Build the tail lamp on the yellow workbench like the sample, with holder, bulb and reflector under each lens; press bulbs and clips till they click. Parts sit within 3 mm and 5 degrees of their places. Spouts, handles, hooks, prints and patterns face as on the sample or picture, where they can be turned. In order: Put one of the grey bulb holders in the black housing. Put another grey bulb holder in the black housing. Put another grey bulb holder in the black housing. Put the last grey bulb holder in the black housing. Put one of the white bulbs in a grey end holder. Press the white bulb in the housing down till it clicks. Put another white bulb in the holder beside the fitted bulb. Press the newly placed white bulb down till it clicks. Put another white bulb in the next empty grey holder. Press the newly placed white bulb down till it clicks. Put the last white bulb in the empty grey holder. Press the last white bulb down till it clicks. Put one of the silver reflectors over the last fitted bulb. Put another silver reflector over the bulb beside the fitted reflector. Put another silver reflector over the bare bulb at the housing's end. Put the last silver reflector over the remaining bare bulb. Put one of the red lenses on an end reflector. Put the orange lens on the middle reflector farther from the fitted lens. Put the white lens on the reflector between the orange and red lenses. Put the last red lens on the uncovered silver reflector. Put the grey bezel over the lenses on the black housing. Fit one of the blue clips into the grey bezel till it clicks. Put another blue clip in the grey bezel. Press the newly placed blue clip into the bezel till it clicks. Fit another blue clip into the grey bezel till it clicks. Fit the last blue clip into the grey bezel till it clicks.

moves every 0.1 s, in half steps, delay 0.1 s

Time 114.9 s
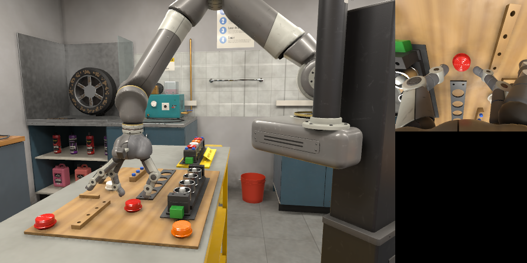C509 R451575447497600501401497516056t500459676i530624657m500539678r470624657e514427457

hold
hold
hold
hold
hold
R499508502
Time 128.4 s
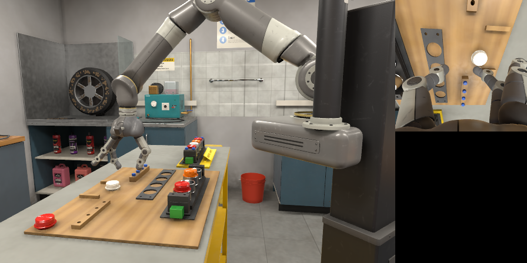C509 R434567490497600500401497516056t500459676i530615665m500539678r470625657e511436470

R447534509
R473516505i500505496
R492504503i500505496
Ri500505496
Ri500504496
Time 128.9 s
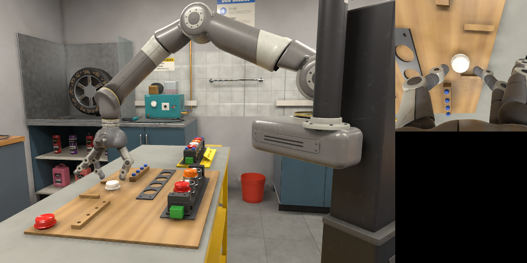C509 R421575492496600501401496516056t500459676i530621661m500539678r470625657e502450470

R500500500
Ri500503497
hold
hold
R500508500i500504496
R501518498
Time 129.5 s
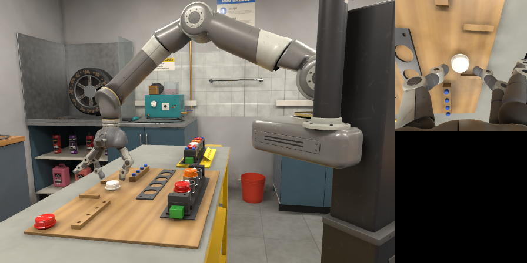C509 R421575492496600501401496516056t500459676i530622659m500539678r470625657e502449470

R501526498
R500526500t500505500i500503497m500495500
R500520500m500494500
R500512500t500505500i500503497m500494500
R500506500t500502499i500503497m500497499
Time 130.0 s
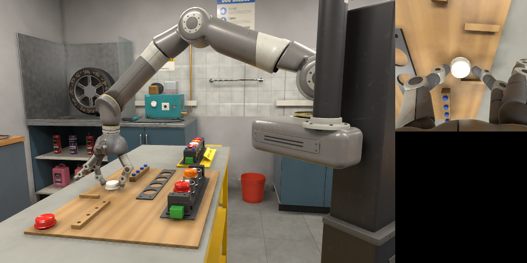C509 R421581491496600501401496516050t500462676i530622660m500535678r470625657e501453471

Rt500506499i500502498m500492498r500498502
Rt500510498i500498501m500486496r500494505
Rt500513497i500495504m500482495r500493506
Ri500493505r500493506
R503486499i500495504r500492506
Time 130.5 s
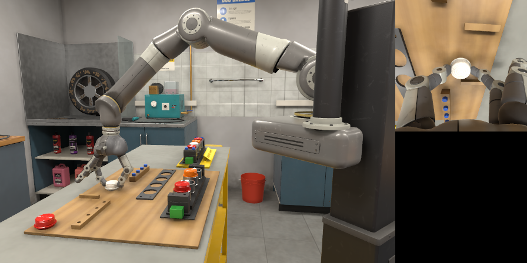C509 R421582491496600501401496516040t500467676i530614666m500530677r470619662e500453471

R505470498i500497502r500492506
R524442491i500499500r500492506
R550422483t500512497m500483495r500492505
R579420473i500501499r500495503
R603436464
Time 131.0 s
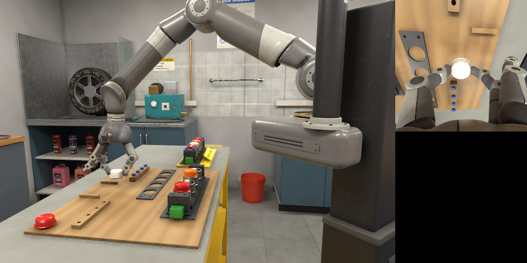C509 R428568489495600501401495516039t500467675i530603673m500530677r470607671e506442469

R612460459r500496502
R615482457
R615496457r500495503
R612500458r500495502
R612500458
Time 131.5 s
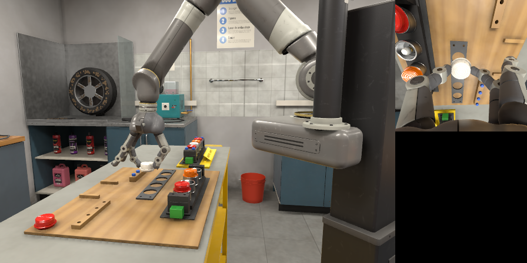C509 R459561477495600501401495516039t500467675i530603674m500530677r470602673e525419463

R612500459
R601502463r500496502
R588504468
R564512477
R540516485
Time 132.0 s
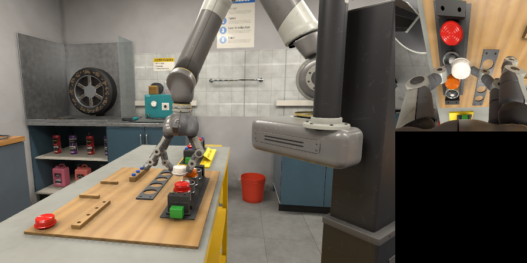C509 R485561468495600501401495516039t500467675i530603674m500530677r470596676e539408457

R519512493
R505506498498500499500
hold
hold
R500500500
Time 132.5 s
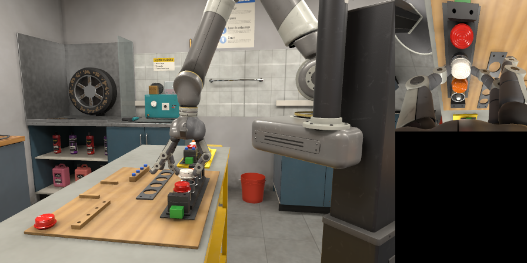C509 R491564466495600500401495516039t500467675i530603674m500530677r470595677e540408457

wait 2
R502502501
R502508501501500498500
R503512499
R500514500
R500514500
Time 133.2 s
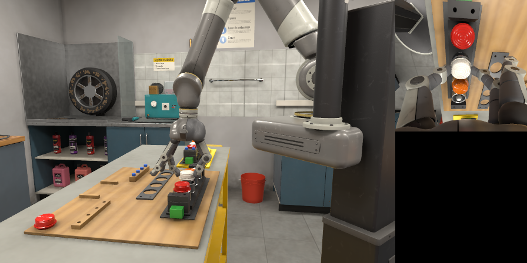C509 R491565466496600501401496516039t500467675i530603674m500530677r470595677e538408457

R500514500
R500510500
R500508500
hold
hold
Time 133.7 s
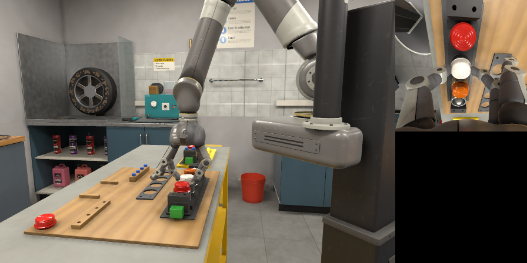C509 R491568466496600501401496516039t500467675i530603674m500530677r470595677e535410458

R500500500t500509498i500504497m500487497
Rt500503499i500502499m500496499
Rt500499500i500501500m500501500
Rt500498500m500502500
Rt500496500m500503500
Rt500496500i500499500m500503500
R500498500t500494500i500511493m500505500r500515492
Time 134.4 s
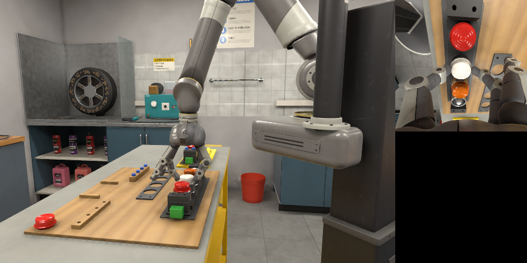C509 R491569466496600501401496516044t500465675i530603674m500533678r470595677e535410458

R500484500i500514491r500520488
R500466500i500513491m500503500r500521487
R498456499i500508494m500502500r500515489
R490456493i500508493r500511491
R457472480500500500500i500508493r500507494
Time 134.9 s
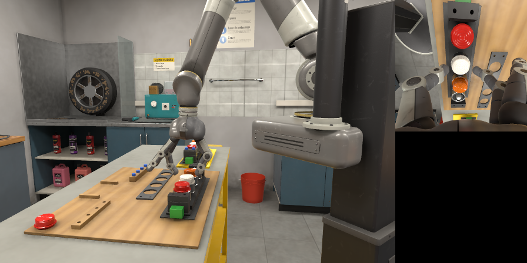C509 R491562466496600501401496516055t500460675i530616664m500538678r470617663e541407456

R421490465i500505496
R399500453
R386500447i500504496r500501499
R382500445
R382500445
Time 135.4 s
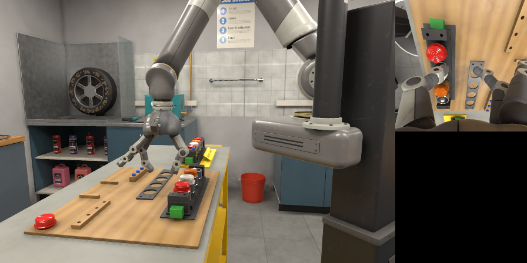C509 R472559457497600501401497516056t500459675i530623659m500538678r470624657e532411452

R382500445
R382500445e437550469
R382500445
R380504444
R383520448
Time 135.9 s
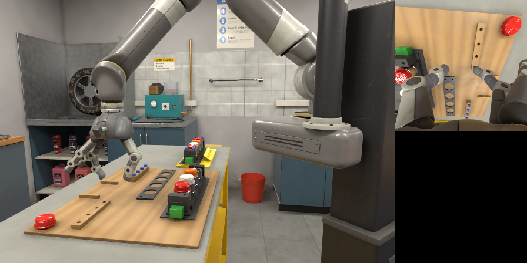C509 R436559440497600501401497516056t500459675i530624657m500538678r470624657e513426444

R387538449
R397550452
R408554457
R423548466
R443538476
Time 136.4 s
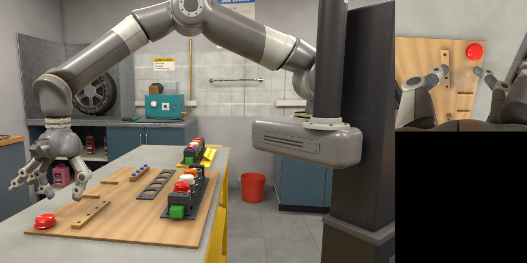C509 R406569426498600501401498516056t500459675i530624657m500538678r470624657e494453436

R465524486500500504500
R485510495
R495502502
hold
hold
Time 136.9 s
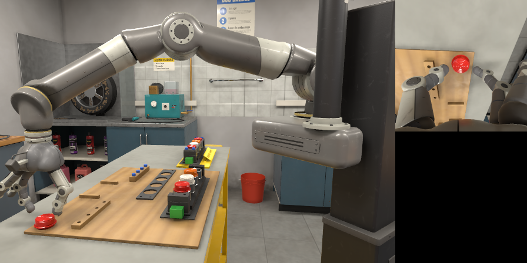C509 R397575422496600501401496516056t500459675i530624657m500538678r470624657e490466433

hold
hold
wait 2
R500508500
R501518503
R501526503
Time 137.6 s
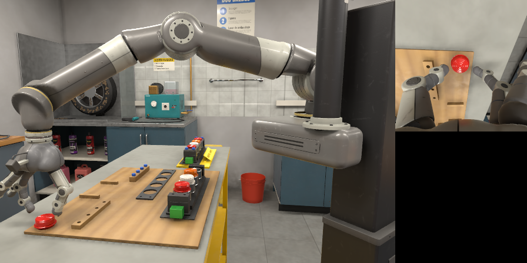C509 R397575422496600501401496516056t500459675i530624657m500538678r470625657e490467433

R499526502t500504500m500496500
R500522500
R500514500499500502500t500504500m500496500
Rt500504500m500496500
Rt500504500m500496500
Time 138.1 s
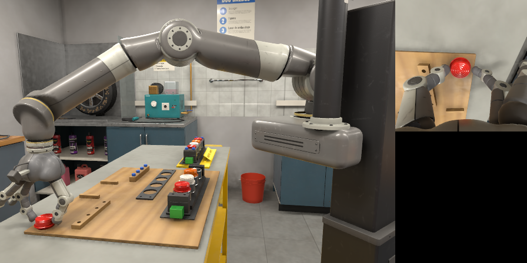C509 R397582423496600501401495516049t500463675i530624657m500535678r470624657e489470433

Rt500502500i500499501m500496500r500499501
Rt500502500i500501500m500498500r500501500
R502498501t500503500i500499501m500495499r500499501
R502484501t500507498i500494505m500488497r500493506
R505464504t500511497i500491507m500483495r500491508
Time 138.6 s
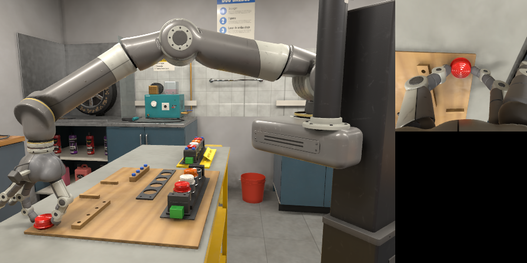C509 R397582423495600501401495516043t500465675i530625656m500532678r470625656e489470433

R526434521i500492506r500492506
R552416540t500512497i500495504m500483495r500494504
R575416557i500498502r500495504
R589430570i500499500r500492505
R595454575499500497500r500492505
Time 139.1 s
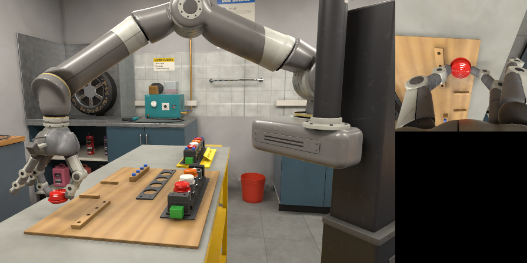C509 R407565431494600501401494516040t500467675i530609669m500530677r470612668e497448439

R601478578i500498501r500495503
R603494581i500494504r500495503
R603498581i500493504r500496502
R603500581
R604500579
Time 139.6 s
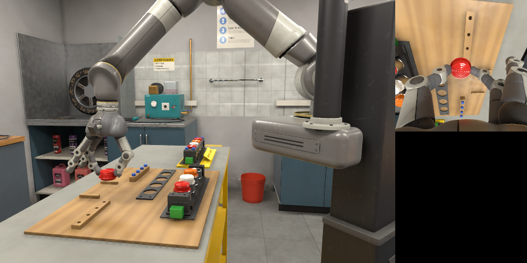C509 R435558452494600500401494516040t500467675i530604673m500530677r470603673e514425451

R602500579i500498501r500497501
R600500580i500497501r500497501
R601500580r500496501
R601500580i500497501r500496502
R602500579i500497501
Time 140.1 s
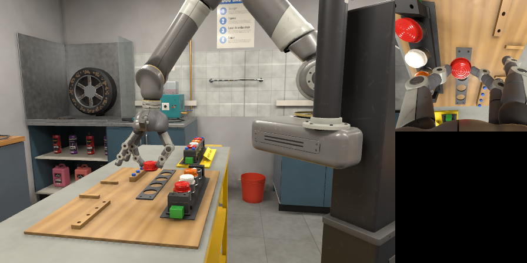C509 R463558475495600500401495516040t500467675i530598675m500530677r470597675e530414461

R601502578
R593502574
R585500568
R567506551
R544514534
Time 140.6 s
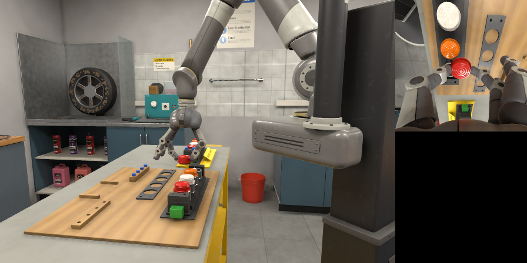C509 R490559495495600500401495516040t500467675i530595676m500530677r470595677e545409470

R521524516
R506526507
R501518503
hold
R500500500
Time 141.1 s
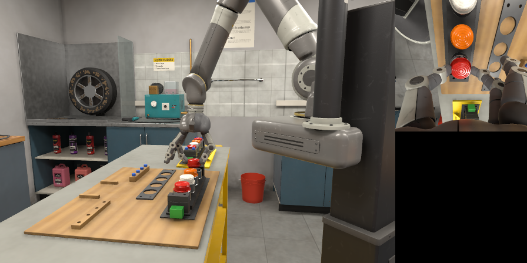C509 R496564500495600500401496516040t500467675i530595676m500530677r470595677e545411474

hold
hold
R500500500
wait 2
R502504501
R504506502
R504510502
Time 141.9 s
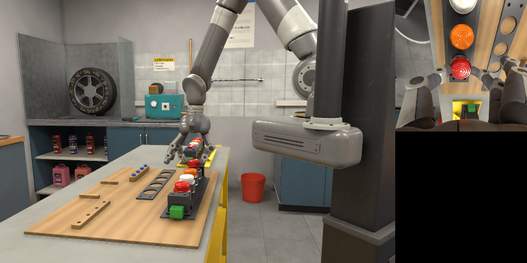C509 R496564500495600500401495516040t500467675i530595676m500530677r470595677e544411474

R502512501
R500514500
R498514499
R500510500
R500506500
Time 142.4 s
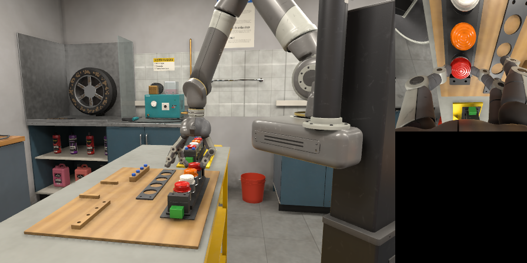C509 R497567501496600500401496516040t500467675i530595676m500530677r470595677e542413476

hold
hold
Rt500510498m500484496
Rt500502502i500504498m500494501r500505497
Rt500479507i500514493m500512504r500515492
Rt500455505i500517491m500538505r500523486
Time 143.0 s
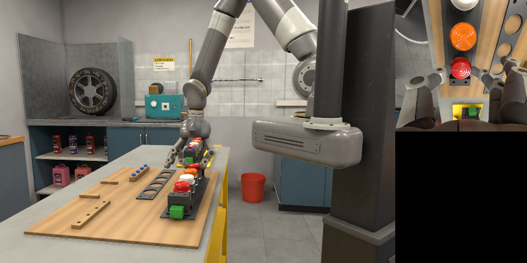C509 R496568501495600500401495516040t500467676i530596676m500530678r470595676e542413476

Rt500445498i500521487m500555500r500523485
Ri500516489m500547496r500515488
Rt500476494i500511491m500527494r500509493
Ri500506494m500511497
Rt500498500r500505496
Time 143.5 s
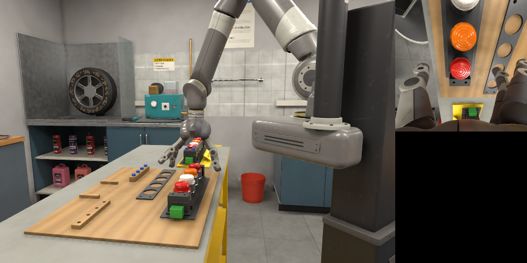C509 R496569500495600500401495516151t500412677i530621660m500586679r470621660e542413476

Rt500502499m500496500r500503497
R497490501500504500500t500511499m500488500
R491480500500512500500m500489500
R479470501500528500500t500510499m500490499
R465464504501544498500t500508499m500490499
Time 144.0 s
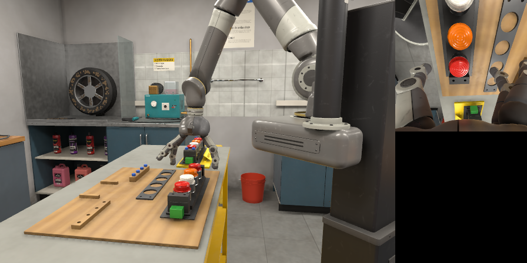C509 R495566501495600501403495523136t500419676i530624657m500579679r470624657e542412475

R455474506499554497500t500507500m500489500
R450488508499562497500t500506500m500488500
R449496509499564497500t500507500m500488500
R448500507498564499500t500507500m500488500
R449500505500564500500t500508500m500488500
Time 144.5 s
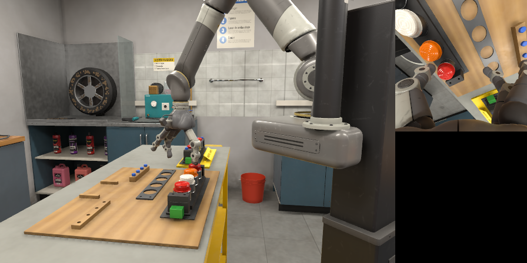C509 R482561503498600501431498572109t500429676i530624657m500561678r470624657e535413468

R451500506500562500500t500508500m500488500
R450506508500562500500t500509500m500488496
R450514508498562499500t500509500m500488491
R455530507498558499500t500510500m500494495
R460544506499552502500t500510500m500497495
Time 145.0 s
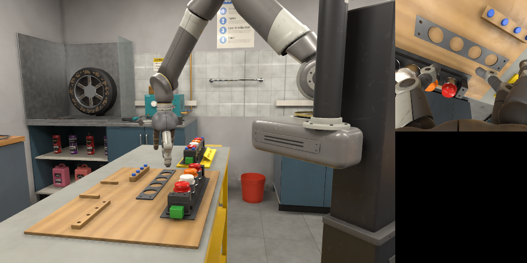C509 R470562504500600501479500598081t500439676i530624657m500544674r470624657e523421464

R470550504499540502500t500509500
R477552502500528500500t500511494
R488546503502516501500t500506495m500499499
R495538502501508503500t500503500i500499502m500495499r500498502
R497524501t500501498i500501500m500501500r500501500
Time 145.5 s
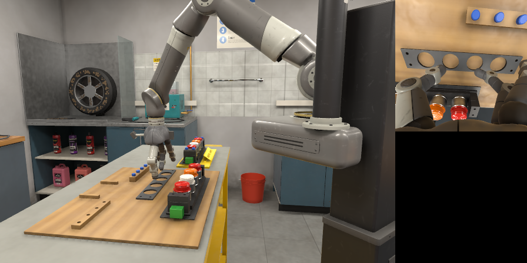C509 R461577505501600500515500599063t500453672i530624657m500540669r470624657e512432465

R500516500t500504498m500499500
Rt500507498i500496503m500494499r500497502
R502502501t500502496i500499500m500501500r500499500
R502500501t500500496r500502498
Rr500505496
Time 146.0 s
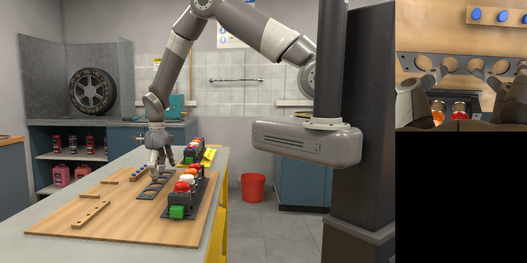C509 R461580505500600500515500599055t500458670i530622659m500537669r470619662e510434466

Rt500499498i500502499
Ri500501500r500504496
Rm500501500r500501498
Rr500501499
hold
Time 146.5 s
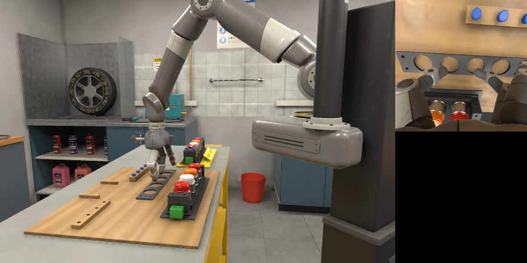C509 R461580505500600500515500599059t500458667i530625657m500540669r470624657e510434466

hold
R500508500
R499516502500502500500
R499522502
R500522500
R500516500
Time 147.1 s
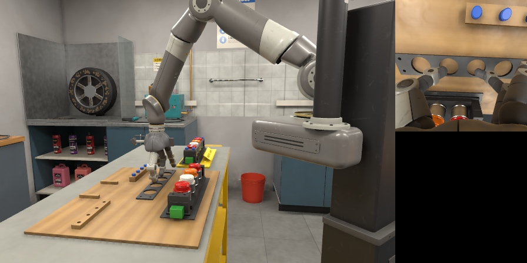C509 R461583505500600500516500599060t500457667i530625657m500540669r470625657e509436467

R501512498
R500506496
R498502490
R496498476
R494498462
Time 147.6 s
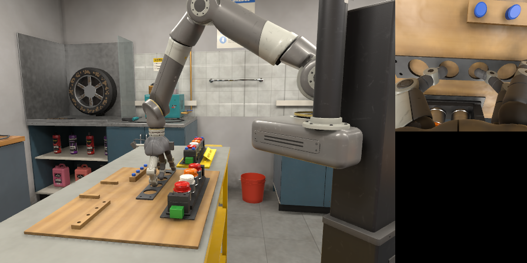C509 R461586505500600500516500599060t500457667i530625657m500540669r470625657e508438467

R492500452
R491502449
R493500455
R495500464
R497500479
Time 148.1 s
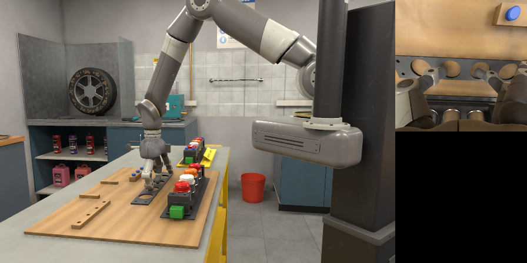C509 R459586493500600500516500599059t500458666i530625657m500540669r470625657e507436460

R500500491
R500496500t500498500
R499490502t500498501
hold
Rt500500501
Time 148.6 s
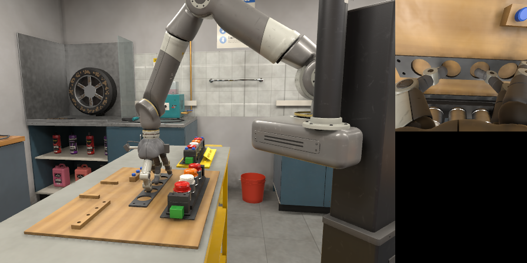C509 R458585490500600500516500599060t500457667i530625657m500540669r470625657e507435458

R502500501t500501500
hold
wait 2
R500484500
R500470500500496500500
R502470501500484500500
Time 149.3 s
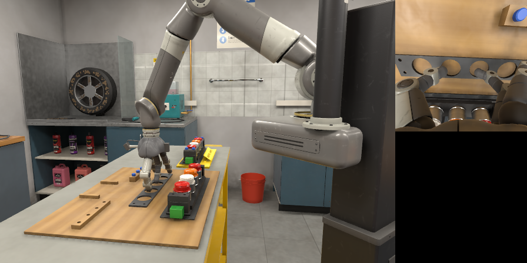C509 R458583490500600500516500599060t500457667i530625657m500540669r470625657e508434457

R501480503500468500500
R500492504500444500500
R500498504500424500500
R499500506500416500500
R499500506500412500500
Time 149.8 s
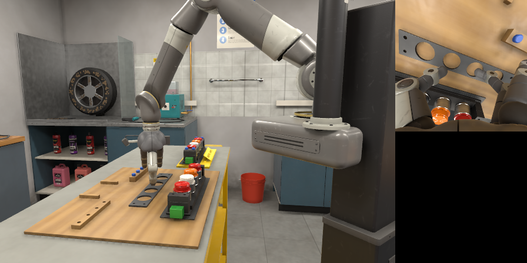C509 R459578490500600500474500597060t500457667i530625657m500540669r470625657e512431461

R500500504500412500500
R502498505500414500500
R502500505500420500500
R500502504500428500500
R500510504500446500500
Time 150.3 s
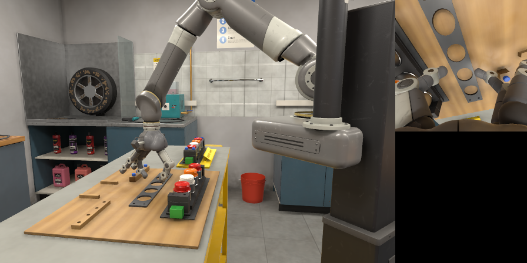C509 R459578492500600500415500552060t500457667i530625657m500540669r470625657e516431471

R501516503500464500500
R500512500500482500500
R500506500500494500500
hold
hold
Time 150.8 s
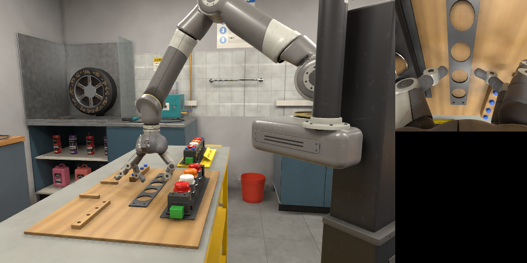C509 R459581493500600500401500516060t500457667i530625657m500540669r470625657e516433475

hold
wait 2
R503508499
R504516497
R501522498
R500522500
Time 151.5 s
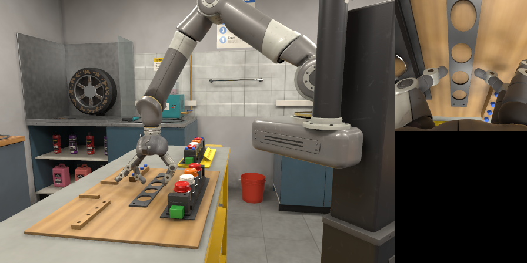C509 R459583492500600500401500516060t500457667i530625657m500540669r470625657e515434476

R500520500
R500514500
R500512500500498500500t500502498m500496494
Rt500505493m500495492
Rm500495493
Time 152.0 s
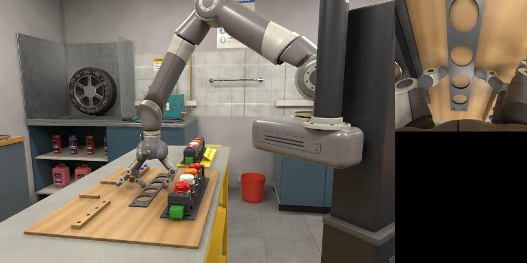C509 R459586492501600500401501516059t500458666i530625657m500540669r470625657e513437476

R497508501m500495496
Rt500502497m500501500
Rt500501503m500496499r500499501
Rt500499506i500498502m500495499r500496504
Rt500501504i500497503m500493498r500495504
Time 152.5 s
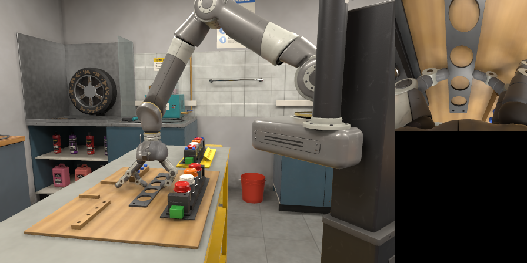C509 R459588492500600500401500515049t500463658i530625657m500535661r470625657e513437476

Rt500502502i500496503m500494498
R502508501r500497502
Rt500502500i500498502r500497503
Ri500496503
hold
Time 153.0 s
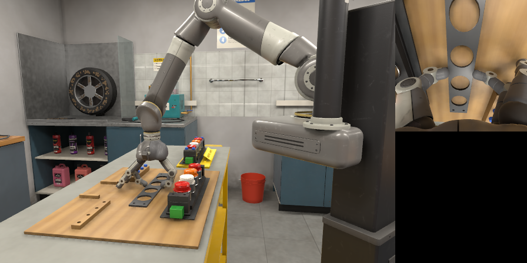C509 R459587492501600500401501515049t500463661i530620661m500535661r470619661e513437476

Ri500498501m500494498r500501499
Ri500499501
hold
R500502500
R500498500
R500492500
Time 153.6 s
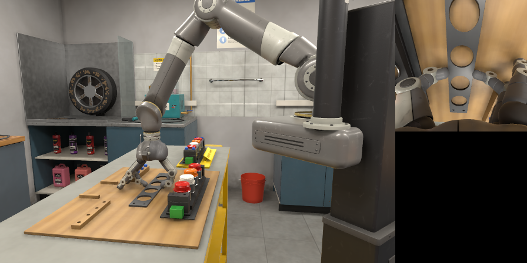C509 R459587492501600500401501515049t500462661i530616664m500534661r470617664e513437476

R502486501m500495499
R500474500t500505497m500495499
R504460497t500506496m500494499
R523436489t500506495i500499501m500493498r500502498
R546416477t500506496m500491497
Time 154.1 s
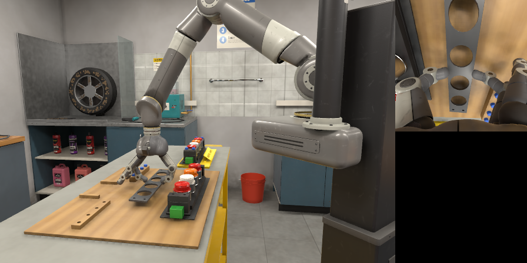C509 R459582492500600500401500515048t500462661i530616664m500534661r470617664e516433475

R577418459500502500500t500507497m500490497r500501499
R599434445t500507497i500500499m500489497
R603462444
R594486451t500508497i500499500m500487496r500502498
R571506462t500509496i500494504m500486495
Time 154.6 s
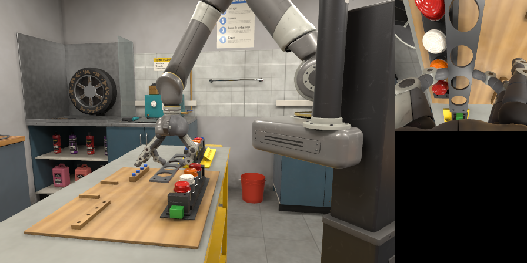C509 R481563480499600500401499516048t500462660i530615665m500534662r470614666e535412465

R545514475
R521512488t500510496i500494504m500485494r500503497
R506506496t500511496i500496503m500484494r500504497
R503502499
Rt500512495i500496502m500482493r500504497
